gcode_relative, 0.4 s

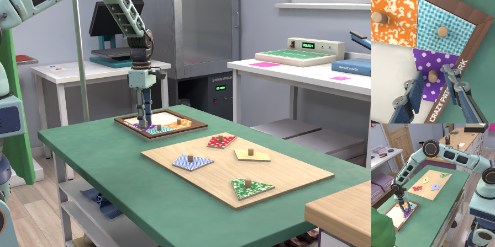R 580 244 40, 0 0 -100, -78 -62 -1, 35. Base. Camera -133 -1168 477, 51 82 -28, 84 -54 -4

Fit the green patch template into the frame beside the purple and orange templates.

G91 G1 X-1.2 Y-17.0 Z35.1 A0.1 B-0.2 C3.5 S35.5
